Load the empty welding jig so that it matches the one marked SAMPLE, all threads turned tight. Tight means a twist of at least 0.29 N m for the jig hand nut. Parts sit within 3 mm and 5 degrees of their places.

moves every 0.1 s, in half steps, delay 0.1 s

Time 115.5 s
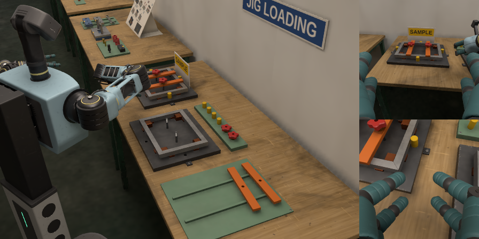C532 R442708650563565544558500418033t519476631i519525631m481524631r481477631e454654568 L345674661589512544544499410112t519566631i519434631m481434631r481566631e296710573

hold
hold
hold
hold
R519500496500496500500t500501500i500499500r500499500
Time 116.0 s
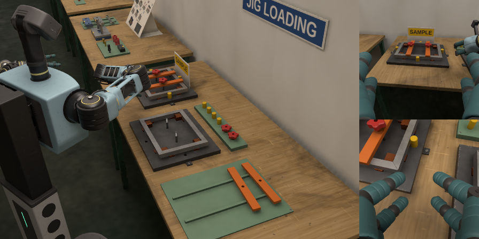C532 R442708650563565544558500418033t519476631i519525631m481524631r481477631e454654567 L345674661589512544544499410112t519566631i519434631m481434631r481566631e296710573

R540500494500492500500
R577502491500486500500
R609504488500482500500
R633506486500478500500
R643508483501476502500
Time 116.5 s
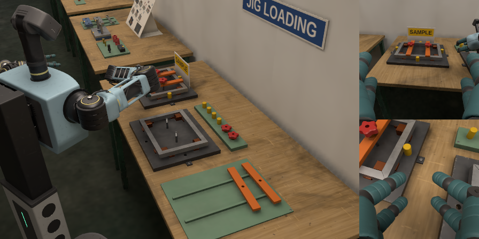C532 R456709649559564549565499424031t519477631i519524631m481524631r481476631e464652562 L345674661589512544544499410112t519566631i519434631m481434631r481566631e296710573

R646508484501474502500
R646508484503474500500
R648508482502474499500
R648506482502474499500
R649506481500474500500
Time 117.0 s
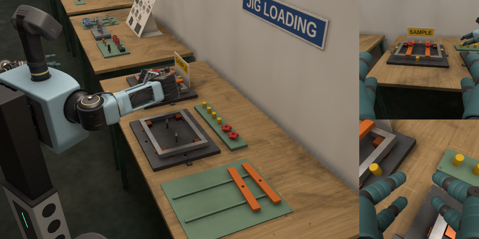C532 R488711646548564560578500438031t519477631i519524631m481524631r481476631e481651544 L345674661589512544544499410112t519566631i519434631m481434631r481566631e296710573

R649508481500474500500
R646510481501474502500e520500466
R639512481503474500500
R617518485503478500500
R588526488503484498500
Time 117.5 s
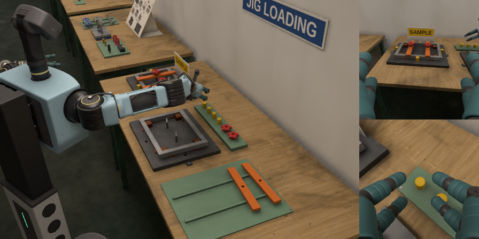C532 R520714642534565568589500455031t519477631i519524631m481524631r481476631e487652534 L345674661589512544544499410112t519566631i519434631m481434631r481566631e296710573

R551528493
R522526496
R506518498
hold
hold
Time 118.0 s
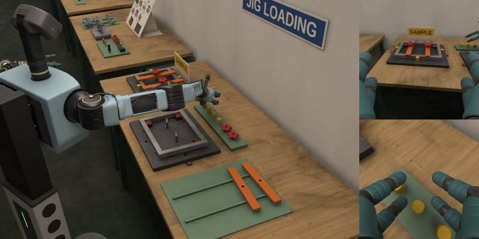C532 R529719641531564570592500460031t519477631i519524631m481524631r481476631e487657535 L345674661589512544544499410112t519566631i519434631m481434631r481566631e296710573

hold
hold
hold
R496498498
R494498499
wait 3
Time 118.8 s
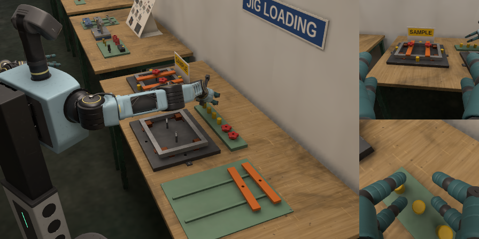C532 R529720641531564570591500460031t519477631i519524631m481524631r481476631e486657535 L345674661589512544544499410112t519566631i519434631m481434631r481566631e296710573

R500506497
R499514496
R499524496
R498528497498500501500
R498528497
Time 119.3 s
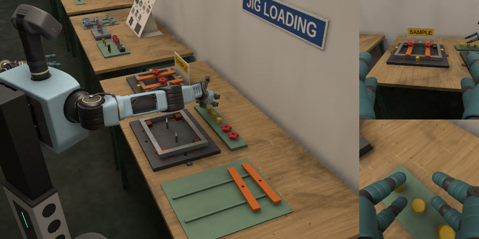C532 R529722641531564570592500460031t519477631i519524631m481524631r481476631e486658536 L345674661589512544544499410112t519566631i519434631m481434631r481566631e296710573

R500524497
R500518497
R499512498
R498506497
R498502497
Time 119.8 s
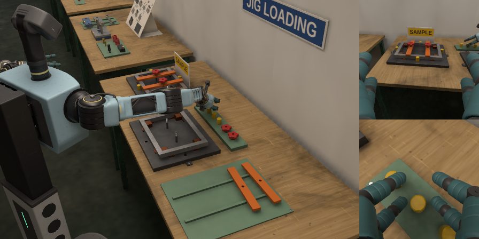C532 R529727641531565570592500460031t519477631i519524631m481524631r481476631e485662537 L345674661589512544544499410112t519566631i519434631m481434631r481566631e296710573

hold
hold
Rm500492500r500508500
Rm500494501r500507501
Rm500493501r500507501
Rm500492500r500508500
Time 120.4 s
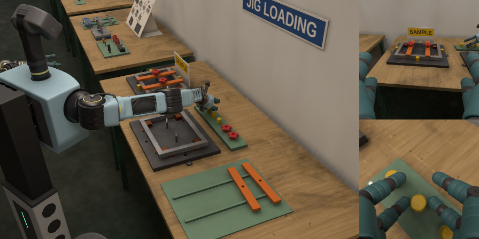C532 R529728641531565570591500460031t519477631i519524631m481519632r481481632e485662537 L345674661589512544544499410112t519566631i519434631m481434631r481566631e296710573

Rm500491499r500508499
Rm500490498r500509498
Rr500509498
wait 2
R499492498
R499484498
R499464498502500499500
R498444497
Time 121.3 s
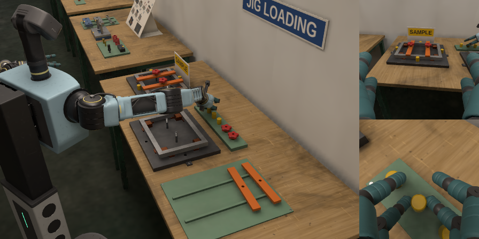C532 R529727641531565570591500460031t519477631i519524631m481516633r481483633e485661537 L345674661589512544544499410112t519566631i519434631m481434631r481566631e296710573

R498420494
R496408488500498500500
R488414469500492500500
R477432445500484500500
R467458410501474502500
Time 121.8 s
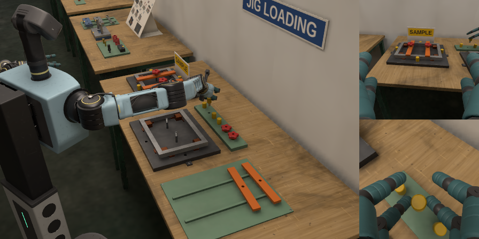C532 R528711639530564570592500461031t519477631i519524631m481516633r481483633e489652531 L345674661589512544544499410112t519566631i519434631m481434631r481566631e296710573

R459478384501468502500e527486367
R451490367501464502500e518494357
R448498363498462501500
R446500364498460501500
R446500364498460501500
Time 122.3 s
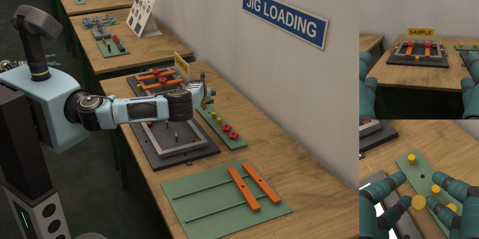C532 R519706616514564576598499482031t519477631i519524631m481516633r481483633e493649503 L346674660589512543544499410112t519566631i519434631m481434631r481566631e296710573

R448500363501460502500
R449500361500460503500
R451498363500462503500
R450498366498462501500
R451500367500462500500
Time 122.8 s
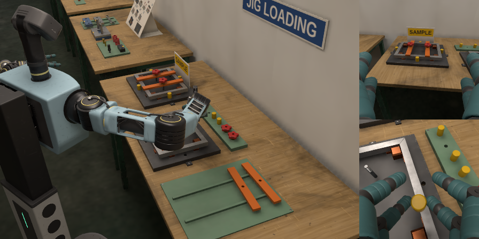C532 R508706586492564576599499510031t519477631i519524631m481516633r481483633e486653474 L346674660589512544544499410112t519566631i519434631m481434631r481566631e296710573

R452504372501464502500
R462518392500470503500e447508440
R470532418500476503500e465508461
R483552453e485510486
R492562479
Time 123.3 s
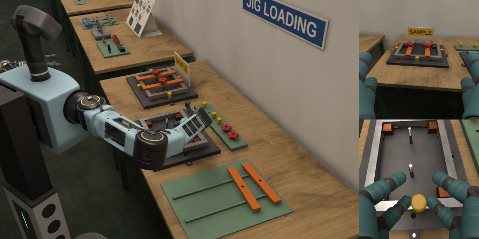C532 R498708560475564573594499533031t519477631i519524631m481516633r481483633e473655457 L345674660589512544544500410112t519566631i519434631m481434631r481566631e296710573

R497556492
R498542497
R498522497
hold
hold
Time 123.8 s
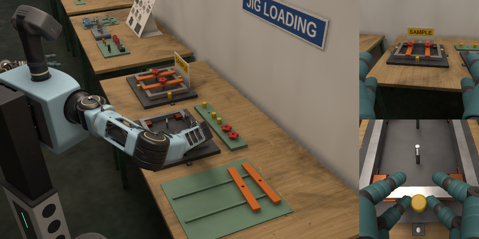C532 R497719557472564572593500536031t519477631i519524631m481516633r481483633e474656458 L346674660589512544544500410112t519566631i519434631m481434631r481566631e296710573

hold
hold
hold
R500498500
hold
R498498501
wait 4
R499502498
R497504500
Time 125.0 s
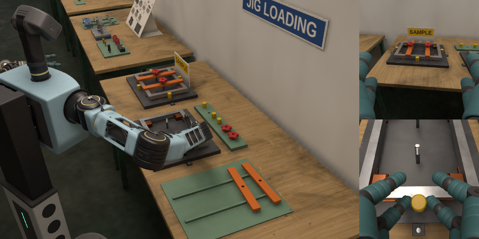C532 R497719557472564572593500536031t519477631i519524631m481516633r481483633e474656458 L346674660589512544544499410112t519566631i519434631m481434631r481566631e296710573

R497508500
R496510501
R497512500
R497512500
R497510500
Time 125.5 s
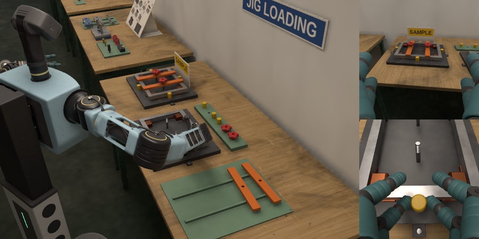C532 R497721558472564572593500536031t519477631i519524631m481516633r481483633e475656458 L346674660589512544544499410112t519566631i519434631m481434631r481566631e296710573

R497510500
R498510501
R498512501e501508504
R498512501e498514501
R497512500e497516500
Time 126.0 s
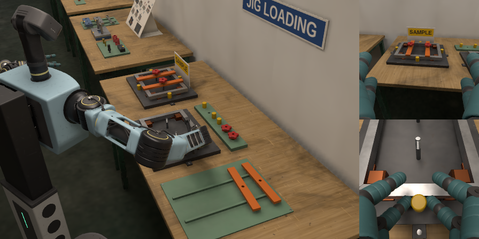C532 R497724558472564572593500536031t519477631i519524631m481516633r481483633e476656459 L346674660589512544544499410112t519566631i519434631m481434631r481566631e296710573

R499512498e498514501
R497498500e503498500
hold
hold
R498496501
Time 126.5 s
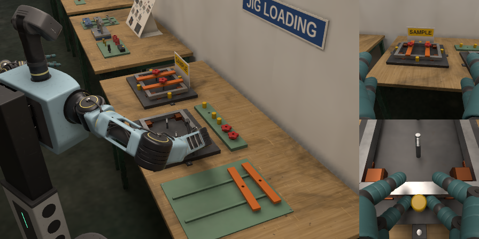C532 R497725558472564572593500536031t519477631i519524631m481516633r481483633e476657459 L346674660589512544544500410112t519566631i519434631m481434631r481566631e296710573

hold
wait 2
R499502498
R499504498
R499508498499498498500e498508501
R498508501e498514501
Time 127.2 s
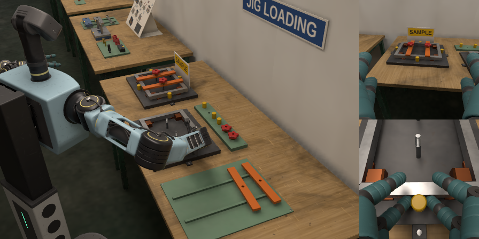C532 R497725558472564572593500536031t519477631i519524631m481516633r481483633e476657459 L346674660589512544544500410112t519566631i519434631m481434631r481566631e296710573

R498508501e497516500
R497506500
R497504500
hold
hold
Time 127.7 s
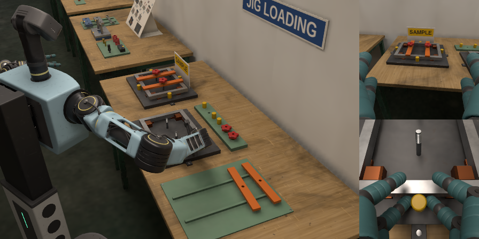C532 R497727558472565571593500537031t519477631i519524631m481516633r481483633e476659459 L346674660589512544544499410112t519566631i519434631m481434631r481566631e296710573

Rm500507500r500492500
Rm500508500
hold
Rm500508500r500495500
Rm500507500r500499500
R500500500m500505500r500501500
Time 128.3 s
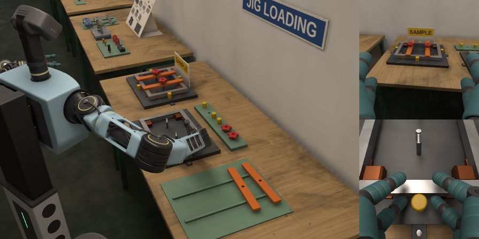C532 R496727558472565571593500537031t519477631i519524631m481524633r481475633e476659459 L346674660589512544544499410112t519566631i519434631m481434631r481566631e296710573

Rm500500501r500502500
Rm500496500
Rm500494499r500501499
Rm500491498
Rm500496499r500500499
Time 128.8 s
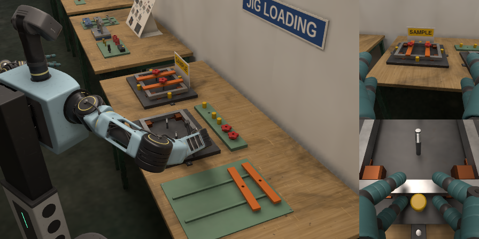C532 R497727558472565571593500537031t519477631i519524631m481525633r481477633e476659460 L346674660589512544544500410112t519566631i519434631m481434631r481566631e296710573

Rm500500499
Rm500503499r500499499
R497496500r500500499
R497486500r500500499
R499472498
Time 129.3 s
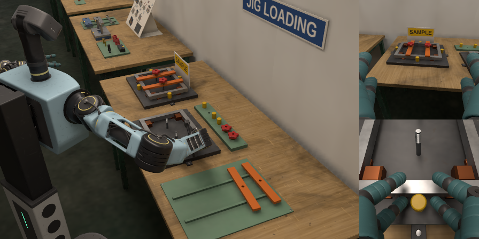C532 R497727558472565571593500537031t519477631i519524631m481523631r481477632e476659460 L346674660589512544544499410112t519566631i519434631m481434631r481566631e296710573

R500448500500502500500
R502430506500504500500
R510430527500514500500
R522442551499526498500
R540466582497544500500
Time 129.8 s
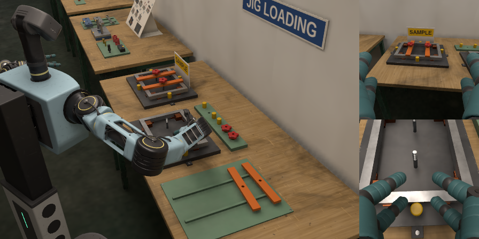C532 R498715560476565572595500532031t519477631i519524631m481523631r481477631e473660457 L345674660589512544544500410112t519566631i519434631m481434631r481566631e296710573

R552486606496558498500
R559496620497568500500
R560498624497572500500
R559498623499574498500
R561498622499574498500
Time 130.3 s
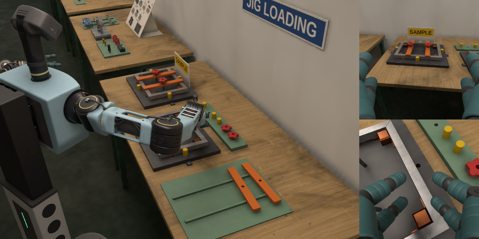C532 R511713584509569572599501487031t519477631i519524631m481523631r481477631e485653471 L346674660589512544544500410112t519566631i519434631m481434631r481566631e296710573

R559496620499576498500
R559496616499578498500
R558498611499578498500
R554500606499578498500
R549500603497576500500
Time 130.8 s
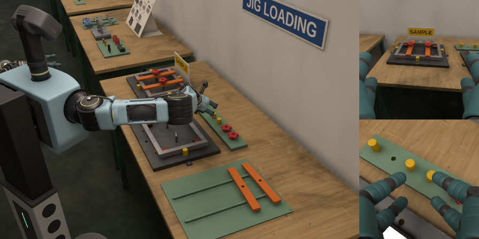C532 R526713609546571554576500435031t519477631i519524631m481523631r481477631e494650503 L346674661589512544544499410112t519566631i519434631m481434631r481566631e296710573

R542504596497572500500
R532514578498560501500
R521526556500546500500
R511530529
R504528509500512497500
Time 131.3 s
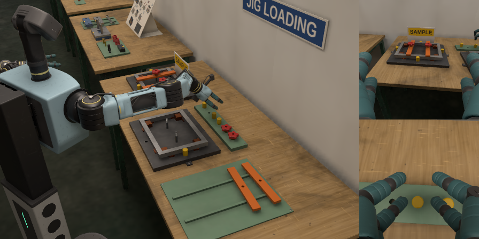C532 R535716627563572527540500408031t519477631i519524631m481523631r481477631e486655537 L345674661589512544544499410112t519566631i519434631m481434631r481566631e296710573

R502518499
hold
hold
hold
hold
hold
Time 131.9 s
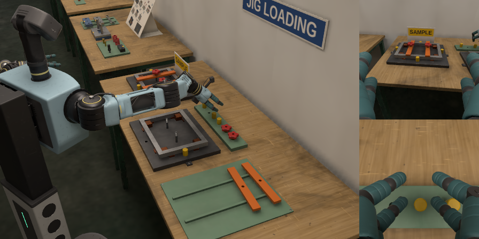C532 R535719628565572526537500407031t519477631i519524631m481523631r481477631e483658542 L345674661589512544544499410112t519566631i519434631m481434631r481566631e296710573

hold
R501500494
hold
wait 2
R500506497500502500500
R500514497
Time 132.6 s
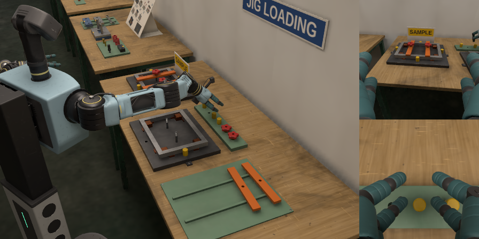C532 R535720628565572526537500407031t519477631i519524631m481523631r481477631e483658542 L345674661589512544544499410112t519566631i519434631m481434631r481566631e296710573

R500524497500502503500
R499528496
R500528497
R498524497
R499518498
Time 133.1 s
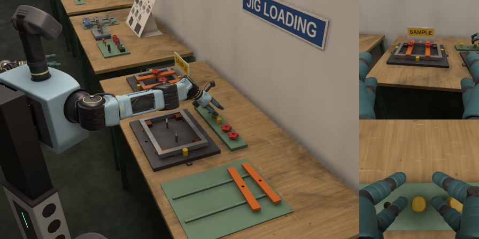C532 R535725627564572525536500407031t519477631i519524631m481523631r481477631e482661543 L345674661589512544544499410112t519566631i519434631m481434631r481566631e296710573

R499512498
hold
hold
hold
R499500496m500492500r500508500
Rm500494501r500506501
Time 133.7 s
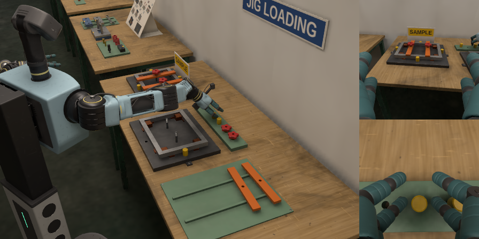C532 R535728627564572525536500407031t519477631i519524631m481523631r481477631e481662544 L345674661589512544544499410112t519566631i519434631m481434631r481566631e296710573

Rm500494501r500507501
Rm500493500r500508500
Rm500491499r500508499
Rm500491498r500510498
Rm500490498
Rm500491498
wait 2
R502494499
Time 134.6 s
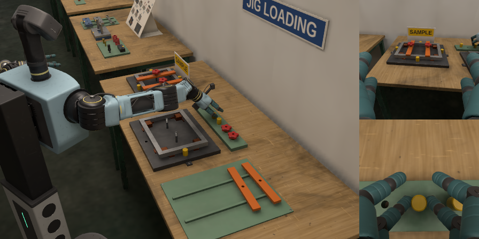C532 R535728627564572525536500407031t519477631i519524631m481516633r481483633e481662544 L345674661589512544544499410112t519566631i519434631m481434631r481566631e296710573

R500484497
R499464498502498499500
R498442497
R498418497
R493406493
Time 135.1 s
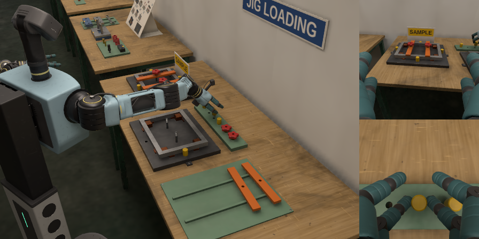C532 R535721627565572526537500407031t519477631i519524631m481516633r481483633e483659542 L345674661589512544544499410112t519566631i519434631m481434631r481566631e296710573

R473414483499500498500
R451430469
R421458451
R396478437
R380494429
